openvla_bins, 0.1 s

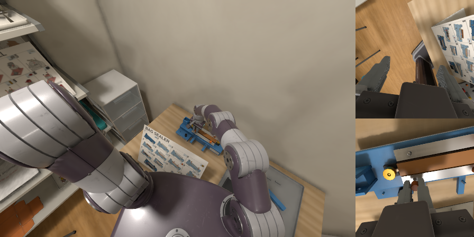R 132 83 939, 0 60 80, 78 50 -38, 15. L -349 118 556, -1 60 80, 96 -21 17, 94. Base. Camera 905, 0 -60 -80

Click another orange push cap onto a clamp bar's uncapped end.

128 129 129 128 128 128 0 128 128 128 128 128 128 255 128 128 128
